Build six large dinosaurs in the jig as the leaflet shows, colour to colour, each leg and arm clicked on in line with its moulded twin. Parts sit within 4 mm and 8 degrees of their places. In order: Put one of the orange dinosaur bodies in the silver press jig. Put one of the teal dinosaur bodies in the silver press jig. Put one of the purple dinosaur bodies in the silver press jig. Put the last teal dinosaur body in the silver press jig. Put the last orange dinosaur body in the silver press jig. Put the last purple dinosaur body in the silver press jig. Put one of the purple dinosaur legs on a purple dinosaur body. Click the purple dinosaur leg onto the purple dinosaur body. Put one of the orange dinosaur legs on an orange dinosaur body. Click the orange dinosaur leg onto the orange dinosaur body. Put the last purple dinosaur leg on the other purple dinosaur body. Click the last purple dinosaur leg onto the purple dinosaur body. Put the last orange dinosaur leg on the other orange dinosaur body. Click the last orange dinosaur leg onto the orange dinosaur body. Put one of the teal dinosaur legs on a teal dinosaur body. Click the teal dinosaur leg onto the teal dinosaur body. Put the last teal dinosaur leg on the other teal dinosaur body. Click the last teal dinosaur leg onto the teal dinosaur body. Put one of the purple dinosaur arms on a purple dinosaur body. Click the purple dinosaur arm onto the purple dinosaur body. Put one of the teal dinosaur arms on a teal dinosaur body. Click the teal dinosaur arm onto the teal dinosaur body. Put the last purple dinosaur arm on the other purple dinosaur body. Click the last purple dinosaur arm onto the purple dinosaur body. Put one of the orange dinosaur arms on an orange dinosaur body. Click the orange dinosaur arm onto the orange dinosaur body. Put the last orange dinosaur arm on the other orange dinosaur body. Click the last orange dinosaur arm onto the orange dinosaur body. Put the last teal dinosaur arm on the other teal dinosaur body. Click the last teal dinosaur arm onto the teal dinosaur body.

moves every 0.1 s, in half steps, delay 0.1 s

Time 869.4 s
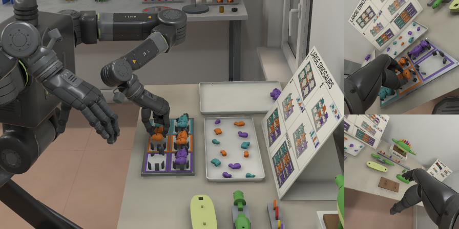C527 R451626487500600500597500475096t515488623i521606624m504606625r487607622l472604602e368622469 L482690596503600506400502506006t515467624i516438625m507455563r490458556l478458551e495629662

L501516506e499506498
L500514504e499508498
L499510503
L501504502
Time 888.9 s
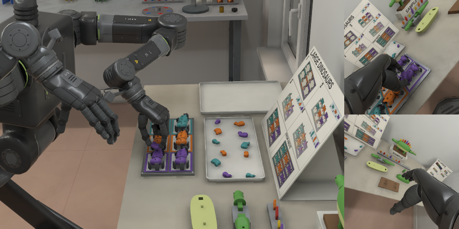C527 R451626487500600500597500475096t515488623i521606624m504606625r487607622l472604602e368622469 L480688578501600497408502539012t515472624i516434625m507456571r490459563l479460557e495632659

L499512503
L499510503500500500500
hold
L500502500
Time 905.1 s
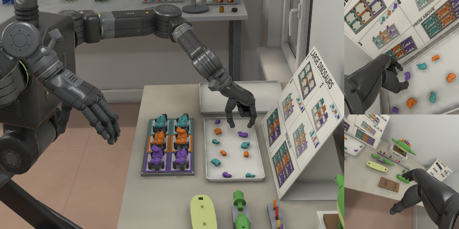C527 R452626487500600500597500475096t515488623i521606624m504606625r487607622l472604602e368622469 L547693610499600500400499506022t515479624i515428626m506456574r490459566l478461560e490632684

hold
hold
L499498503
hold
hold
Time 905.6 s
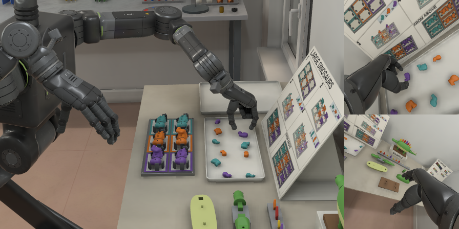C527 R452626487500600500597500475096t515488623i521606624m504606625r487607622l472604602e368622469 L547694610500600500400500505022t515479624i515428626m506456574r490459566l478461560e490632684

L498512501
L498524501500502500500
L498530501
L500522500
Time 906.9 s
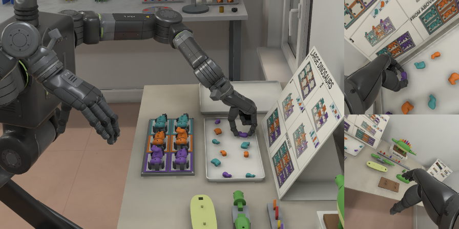C527 R452626487500600500597500475096t515488623i521606624m504606625r487607622l472604602e368622469 L547699610500600500400500506013t515473624i515434626m506456574r490459566l478461560e490635683

Lt500498500i500505499
Lt500498499m500500498r500500498l501500498
hold
Lm500500497r500500497l500500498
L499498503
hold
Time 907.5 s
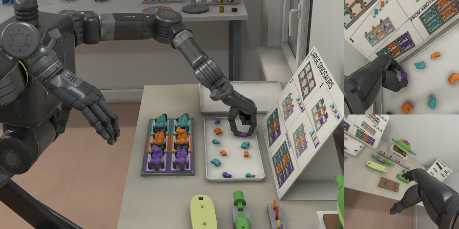C527 R452626487500600500597500475096t515488623i521606624m504606625r487607622l472604602e368622469 L547699610500600500400500506013t515473624i515435626m506456571r491459563l479460558e490635683

hold
L499496503
L499490503
L499482503
L498474501e501482502
L498470501
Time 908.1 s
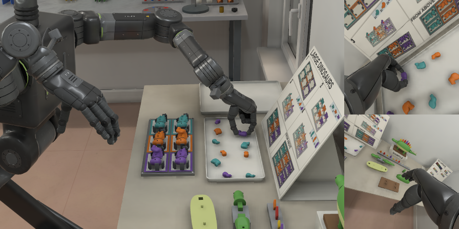C527 R452626487500600500597500475096t515488623i521606624m504606625r487607622l472604602e368622469 L547698610500600500400500506013t515473624i515435626m506456571r491459563l478461557e490634683

L499474503
hold
hold
hold
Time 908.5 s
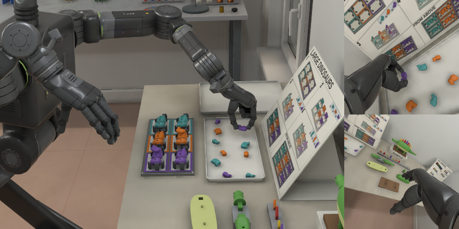C527 R452626487500600500597500475096t515488623i521606624m504606625r487607622l472604602e368622469 L547693610500600500400500506013t515473624i515435626m506456571r491459563l478461557e490632684

L482490490500502500500
L461482476499506498500
L435468457499510498500
L417464448498512501500
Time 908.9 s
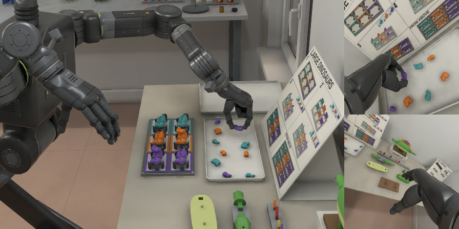C527 R452626487500600500597500475096t515488623i521606624m504606625r487607622l472604602e368622469 L540690606501600500400501510013t515473624i515435626m506456571r491459563l478461557e490631683

L407464439498516501500e508482479
L404472438498518501500e509482472
L401484437498520501500
L399494438497524503500
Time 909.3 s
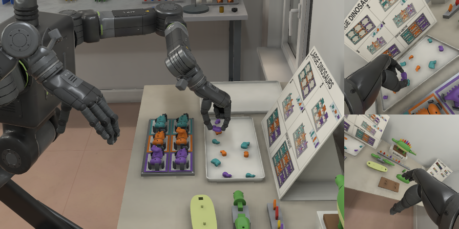C527 R452626487500600500597500475096t515488623i521606624m504606625r487607622l472604602e368622469 L521685593501600499402501522013t515473624i515435626m506456571r491459563l478461557e492628678

L399498438497526503500
L405498440496524502500e509504452
L420502449496520502500e508502455
L441504463498514501500
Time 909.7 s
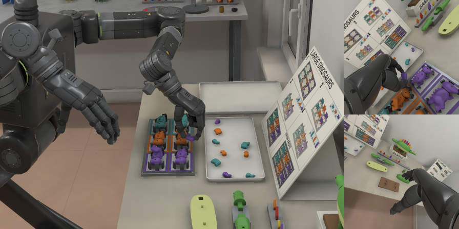C527 R452626487500600500597500475096t515488623i521606624m504606625r487607622l472604602e368622469 L502685580499600497407500538013t515473624i515435626m506456571r491459563l478461557e494629669

L470506483
L489506496498502501500
L499504503
hold
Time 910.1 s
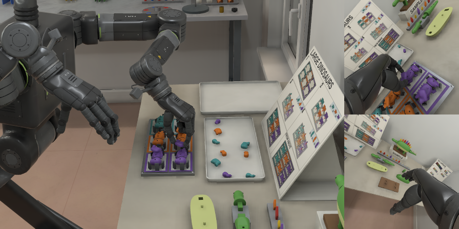C527 R452626487500600500597500475096t515488623i521606624m504606625r487607622l472604602e368622469 L498686577499600496409500540013t515473624i515435626m506456571r491459563l478461557e494630667

hold
hold
L498504501
L498510501
L498514501
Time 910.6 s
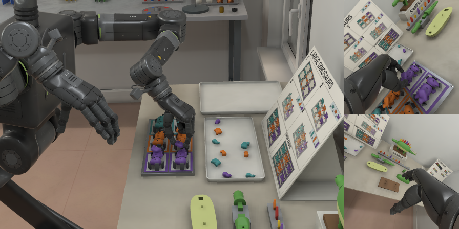C527 R452626487500600500597500475096t515488623i521606624m504606625r487607622l472604602e368622469 L498687577499600496408500540013t515473624i515435626m506456571r491459563l478461557e494631667

L501512502
L501510502
L499508503
L498506501
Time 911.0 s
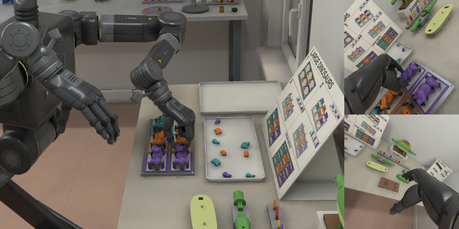C527 R452626487500600500597500475096t515488623i521606624m504606625r487607622l472604602e368622469 L498690577499600496408500540013t515473624i515435626m506456571r491459563l478461557e494632667

hold
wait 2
L499498503t501499500i500501500
Lt500501500i500501500
Li500499500
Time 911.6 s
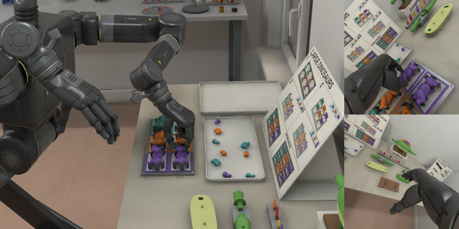C527 R452626487500600500597500475096t515488623i521606624m504606625r487607622l472604602e368622469 L498690577499600496408500540013t515474624i515435626m506456571r491459563l478461557e494633666

L501498502t500502500i500498500
Lt500502500i500497500
Lt500503500i500497500
Li500494500m500500501r500500501l500500501
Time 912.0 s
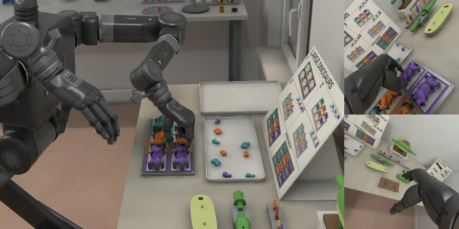C527 R452626487500600500597500475096t515488623i521606624m504606625r487607622l472604602e368622469 L498690577499600496408500540017t515476624i515433626m506456571r491459563l478461557e494633667

Lt500501500i500496499m500500502r500500502
Ll500500502
Lm500500502r500500502
L499496503l501500501
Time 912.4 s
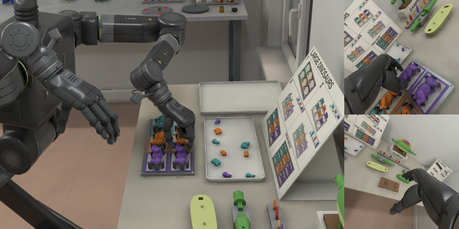C527 R452626487500600500597500475096t515488623i521606624m504606625r487607622l472604602e368622469 L498690577499600496408500540020t515478624i515429625m506456572r491460565l478461559e494633667

L499492503
L495486504m500500501
L486482508
L478484510
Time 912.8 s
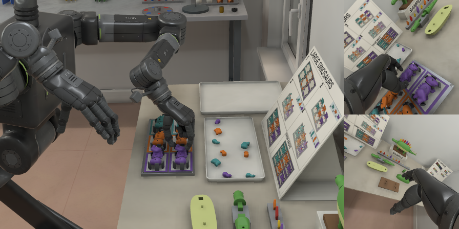C527 R452626487500600500597500475096t515488623i521606624m504606625r487607622l472604602e368622469 L497688578499600496408500540020t515478624i515429625m506456574r491460566l479461560e494632667

L474490512
L479500512
L488508508
L495516504
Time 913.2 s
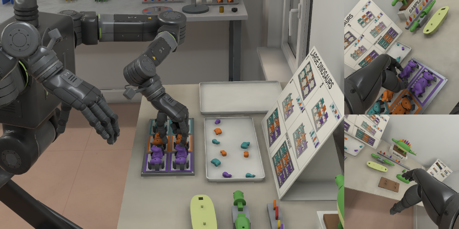C527 R451626487500600500597500475096t515488623i521606624m504606625r487607622l472604602e368622469 L493687579499600496408501540020t515478624i515429625m506456574r491460566l479461560e494632668

L498522501e500504496
L499524503e499506498
L497522503503502503500
L497512503i500499502
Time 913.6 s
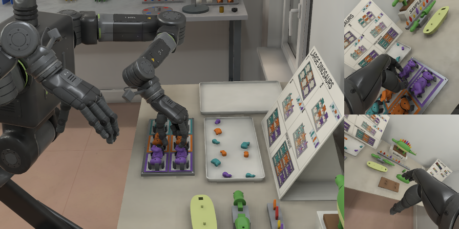C527 R451626487500600500597500475096t515488623i521606624m504606625r487607622l472604602e368622469 L493688579501600495409503540020t515478624i515430624m506456574r491460566l479461560e494632668

L497496503
L497488503
L499490503
hold
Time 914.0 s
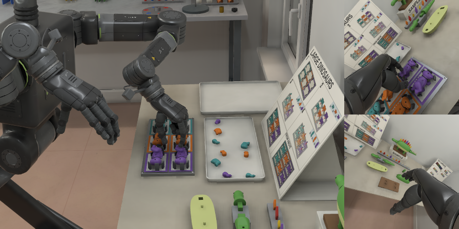C527 R452626487500600500597500475096t515488623i521606624m504606625r487607622l472604602e368622469 L493687579499600497409500541020t515478624i515429626m506456574r491460566l479461560e494631667

Li500500499
hold
L503496501t500502500i500498499
L510486498500504500500t500507500i500493500
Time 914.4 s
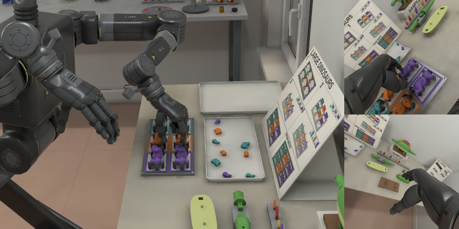C527 R451626487500600500597500475096t515488623i521606624m504606625r487607622l472604602e368622469 L493687579499600497409500541021t515478624i515428625m506456574r491460566l479461560e494631667

L524478496500510500500t500508500i499493500
L551482490502522499500
L577494485502532499500i500498500e497484519
L595498481501540497500
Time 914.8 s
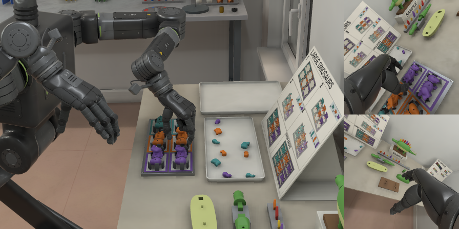C527 R451626487500600500597500475096t515488623i521606624m504606625r487607622l472604602e368622469 L502684577498600498415500553032t515485624i515422625m506456574r491460566l479461560e494628670

L598500480501542497500
L592514480501540497500
L578528482501534497500
L551542490499522498500
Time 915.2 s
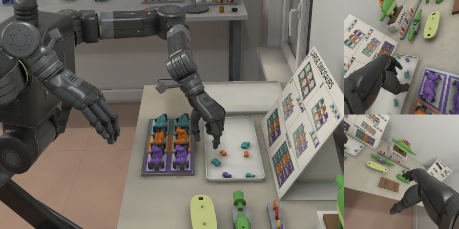C527 R452626487500600500597500475096t515488623i521606624m504606625r487607622l472604602e368622469 L521687573499600500433499574032t515486624i515421625m506456574r491460566l479461560e494629669

L523544496499510498500
L505532502e500514496
L499514503e501502497
hold
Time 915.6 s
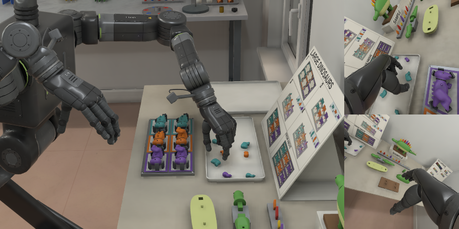C527 R452626487500600500597500475096t515488623i521606624m504606625r487607622l472604602e368622469 L524693572500600500436500577032t515486624i515421625m506456574r491460566l479461560e494632668

L498500501
hold
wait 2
L496508502t500494500i500505500
L496518502500502500500
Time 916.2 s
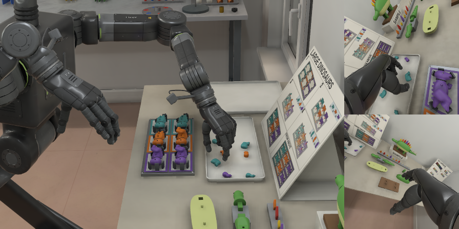C527 R452626487500600500597500475096t515488623i521606624m504606625r487607622l472604602e368622469 L524694572500600500436500577031t515485624i515422625m506456574r491460566l479461560e494632668

L499524503
L501522502t500496500i500504500
L499516503t500496500i500504500
L496510502t500496500i500504500
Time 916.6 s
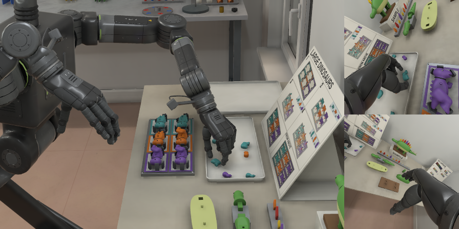C527 R452626487500600500597500475096t515488623i521606624m504606625r487607622l472604602e368622469 L524699572500600500437500577021t515478624i515428625m506456574r491460566l479461560e494635668

Lt500496500i500504500
L499500503t500496500i500504500
Lt500495500i499505500
Lt500495500
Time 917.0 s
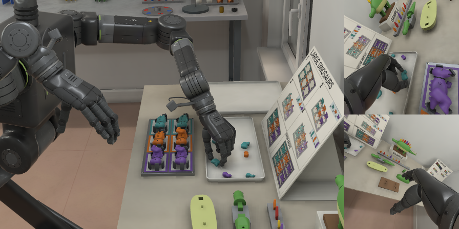C527 R452626487500600500597500475096t515488623i521606624m504606625r487607622l472604602e368622469 L523699572500600500437500577016t515474625i515432625m506456574r491460566l479461560e494635668

Lt500495500i500505500
Lt500498500i501506500
Lt501497499i501504499m500500499
Lt500497499m500500498r499500498l500500498
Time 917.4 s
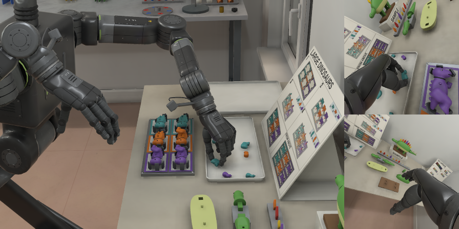C527 R452626487500600500597500475096t515488623i521606624m504606625r487607622l472604602e368622469 L524699572500600500437500577013t515473625i515434626m506456574r491460566l479461560e494635668

L499500503i500502499m500500497
Lr500500498l500500498
L499498503
L499494503
L499486503
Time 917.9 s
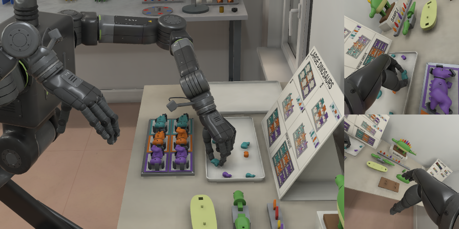C527 R452626487500600500597500475096t515488623i521606624m504606625r487607622l472604602e368622469 L523699572500600500436500577013t515472624i515434625m506456571r490460563l479461557e494635668

L499478503
L499472503
L498472501
L500480500
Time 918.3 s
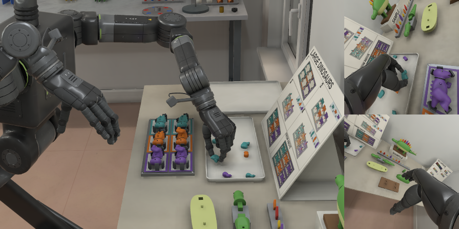C527 R452626487500600500597500475096t515488623i521606624m504606625r487607622l472604602e368622469 L523695572500600500436500577013t515472624i515434625m506456571r490460563l479461557e494633668

hold
L499496503
hold
hold
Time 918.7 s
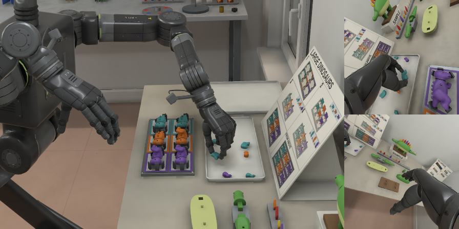C527 R452626487500600500597500475096t515488623i521606624m504606625r487607622l472604602e368622469 L524694572500600500436500577013t515472624i515434625m506456571r490460563l479461557e494632668

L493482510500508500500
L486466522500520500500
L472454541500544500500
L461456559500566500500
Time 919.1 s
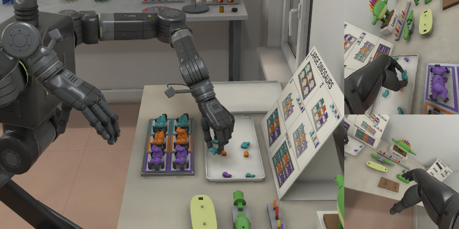C527 R452626487500600500597500475096t515488623i521606624m504606625r487607622l472604602e368622469 L521688576500600500448500586013t515472624i515434625m506456571r490460563l479461557e493630674

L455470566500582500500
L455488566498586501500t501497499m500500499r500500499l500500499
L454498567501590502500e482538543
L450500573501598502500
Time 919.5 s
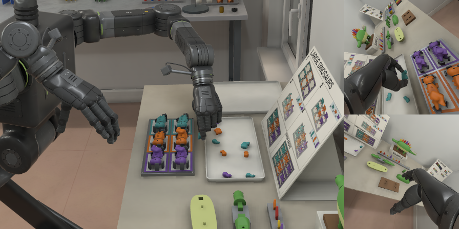C527 R452626487500600500597500475096t515488623i521606624m504606625r487607622l472604602e368622469 L512685589501600500504500600012t515472624i515434625m506456570r490460563l479461557e489632686

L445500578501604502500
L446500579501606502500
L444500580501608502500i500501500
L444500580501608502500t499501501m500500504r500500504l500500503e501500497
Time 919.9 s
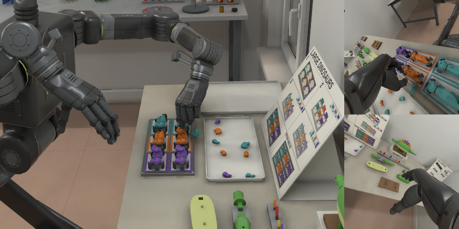C527 R452626487500600500597500475096t515488623i521606624m504606625r487607622l472604602e368622469 L502685602501600500562499578009t516470624i515436625m506456570r490460562l479461556e488636689

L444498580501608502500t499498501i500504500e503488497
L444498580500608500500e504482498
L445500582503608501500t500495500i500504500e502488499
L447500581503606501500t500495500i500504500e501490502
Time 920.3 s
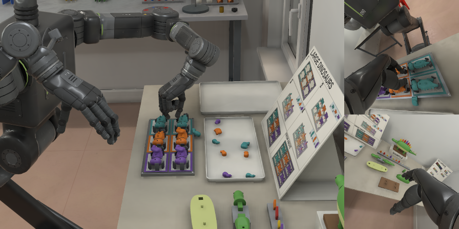C527 R452626487500600500597500475096t515488623i521606624m504606625r487607622l472604602e368622469 L490685620501600498600499505005t515467624i516440625m506456574r490460566l478461559e488634689

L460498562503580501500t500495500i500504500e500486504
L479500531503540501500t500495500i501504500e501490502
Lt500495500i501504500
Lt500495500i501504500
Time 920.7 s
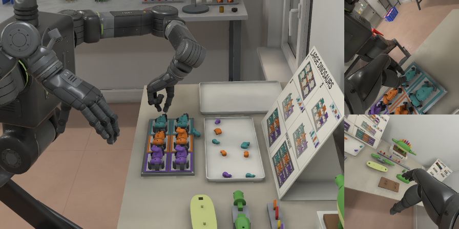C527 R451626487500600500597500475096t515488623i521606624m504606625r487607622l472604602e368622469 L485685628501600499595499470000t515461625i516445625m506456574r490460566l478461559e488632690

L501498502500500500500t500501500i500501500
L499488513t500510500i499491500
L500474529t500515500i498486500e491476524
L502454548t500518500i499482500e484456538
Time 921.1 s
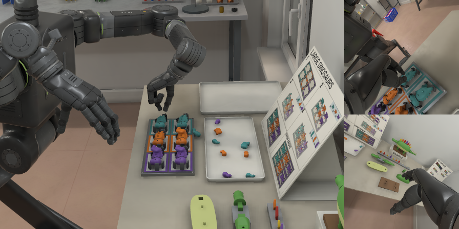C527 R452626487500600500597500475096t515488623i521606624m504606625r487607622l472604602e368622469 L485682630500600499595499470006t515468625i516439625m506456574r490460566l478461559e487631692

L503438565t500517500i499483500e475444551
L501428574503500501500i500488500e468440556
L501428576e463434554
L503438565e467450543
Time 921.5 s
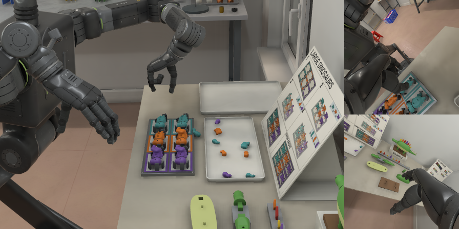C527 R452626487500600500597500475096t515488623i521606624m504606625r487607622l472604602e368622469 L485669644500600499595499470031t515484625i515421626m506456574r490460566l478461559e481619703

L503452549e474464529
L500474529e486478513
L501490513e492480506
hold
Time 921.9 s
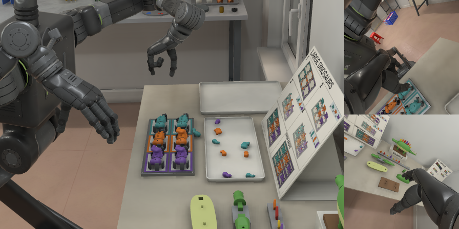C527 R451626487500600500597500475096t515488623i521606624m504606625r487607622l472604602e368622469 L485663650500600499595500470031t515485625i515421626m506456574r490460566l478461559e477614708

L500502500
L500502500
hold
hold
L508506490501484502500t500501500
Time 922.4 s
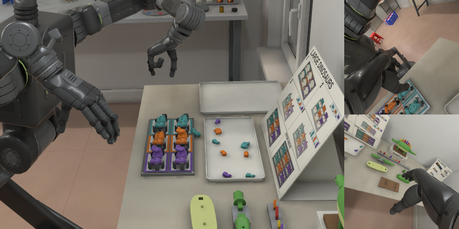C527 R452626487500600500597500475096t515488623i521606624m504606625r487607622l472604602e368622469 L485663650500600500595500470031t515485625i515421626m506456574r490460566l478461559e477613707

L519514474501464502500
L535528456500438500500
L545536440499418498500e510512489
L552540430499406498500e510514489
